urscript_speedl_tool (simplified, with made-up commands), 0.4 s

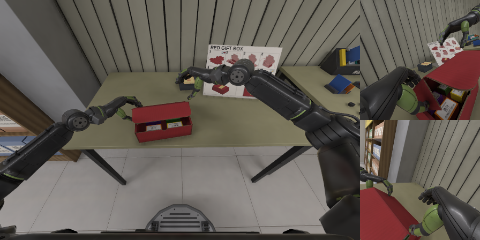R 17 322 453, -52 85 7, -55 -40 74, 70, tips 15 4 125, 21 90 125, 4 89 125, -13 90 122, -28 92 108. L -196 421 417, 57 77 27, -25 47 -84, 50, tips 15 -14 125, 20 -79 126, 4 -79 125, -13 -80 122, -27 -82 109. Base. Head 0 49. Camera 1332, 0 75 66, 100 0 0

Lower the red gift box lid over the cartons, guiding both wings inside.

right: speedl(in_tool([0.240, 0.045, 0.095, 0.30, -0.70, 0.40]), a=5)
right: rq_move(68)
right: set_thumb([0.000, 0.000, 0.000])
right: set_index([0.000, 0.000, 0.000])
right: set_middle([0.000, 0.000, 0.000])
right: set_ring([0.000, 0.000, 0.000])
right: set_little([0.000, 0.000, 0.000])
left: speedl(in_tool([-0.001, 0.000, 0.000, 0.00, 0.00, 0.00]), a=5)
left: rq_move(161)
left: set_thumb([-0.001, -0.003, 0.000])
left: set_index([0.001, -0.002, -0.002])
left: set_middle([0.000, 0.000, 0.000])
left: set_ring([0.000, 0.000, 0.000])
left: set_little([0.000, 0.000, 0.000])
set_base([0.000, 0.000, 0.000])
set_head([0.00, 0.00])
